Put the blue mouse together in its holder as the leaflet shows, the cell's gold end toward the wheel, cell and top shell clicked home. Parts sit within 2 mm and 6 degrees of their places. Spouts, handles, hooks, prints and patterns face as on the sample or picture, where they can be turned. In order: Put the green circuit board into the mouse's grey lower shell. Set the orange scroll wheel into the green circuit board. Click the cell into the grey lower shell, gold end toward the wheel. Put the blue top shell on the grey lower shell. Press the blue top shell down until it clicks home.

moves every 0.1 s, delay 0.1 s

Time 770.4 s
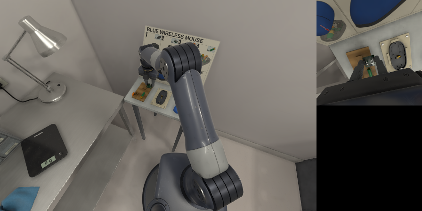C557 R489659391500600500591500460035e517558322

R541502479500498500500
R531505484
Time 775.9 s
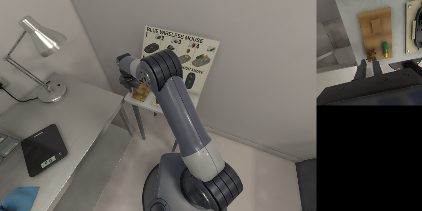C557 R461663378500600500595500469020e502562317

hold
hold
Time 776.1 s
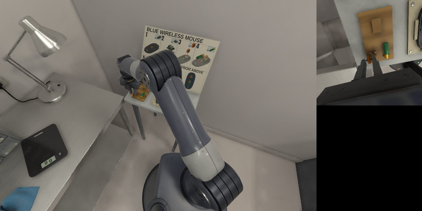C557 R461665378500600500595500469020e502563318

R501499500500500500480
hold
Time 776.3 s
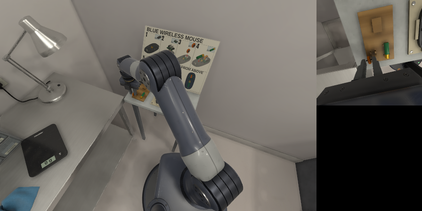C557 R460665378500600500595500469019e502563318

hold
hold
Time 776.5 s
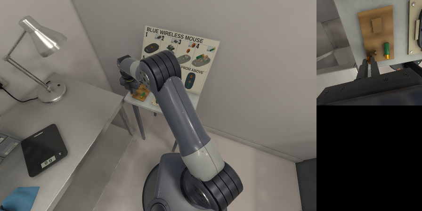C557 R461665379500600500595500469007e502563318

hold
hold
R501492499
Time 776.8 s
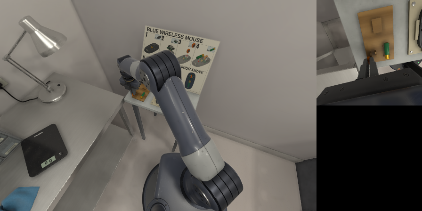C557 R461665379500600500595500469006e502563318

R501485499
R504480499
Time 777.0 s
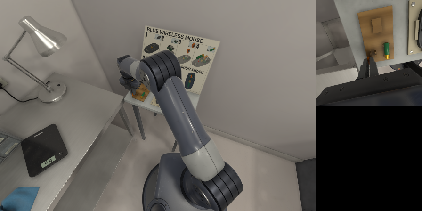C557 R461664379500600499595500469006e502563318

R509481499
R520488500
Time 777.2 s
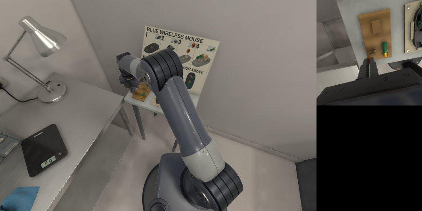C557 R461660379500600500595500469006e503561317

R533495501500501500500
R543499502500502500500
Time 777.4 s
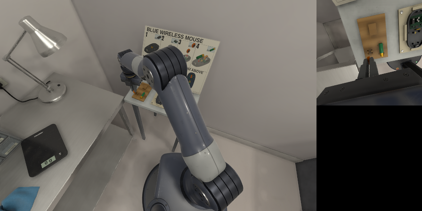C557 R465657379500600500595500469006e505558316

R549499502
R552499502500502499500
